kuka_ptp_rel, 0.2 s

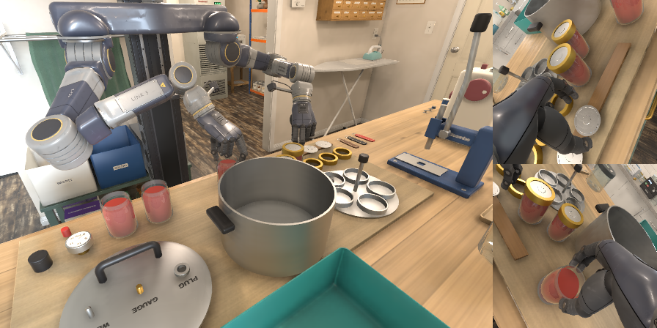R joints 21 66 -80 113 41 -86 52, 418 28 99, 0 0 -100, 86 51 0, 52, tips 15 10 125, 24 77 126, 6 77 125, -10 42 56, -22 42 51. L joints 97 74 -94 115 86 -58 -20, 388 308 61, -1 0 -100, -82 57 1, 68, tips 15 -5 124, 23 -88 125, 6 -88 125, -10 -40 66, -21 -39 59. Torso joints 591. Base. Camera 966 -279 450, -72 48 -50, 55 83 0

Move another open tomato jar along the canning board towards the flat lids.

R: PTP_REL {A1 -0.19, A2 0.67, A3 1.08, A4 0.10, A5 1.18, A6 -0.54, A7 -0.48}
R: GRIP(54.9)
R: SET_thumb({thumb_x -0.6, thumb_y -6.7, thumb_z 0.1})
R: SET_index({index_x 0.1, index_y 4.5, index_z -0.2})
R: SET_middle({middle_x 0.4, middle_y 4.3, middle_z 0.1})
R: SET_little({little_x -0.4, little_y 0.1, little_z 0.9})
L: PTP_REL {A1 -0.06, A2 0.01, A3 0.01, A4 -0.03, A5 -0.01, A6 -0.01, A7 0.04}
L: GRIP(68.5)
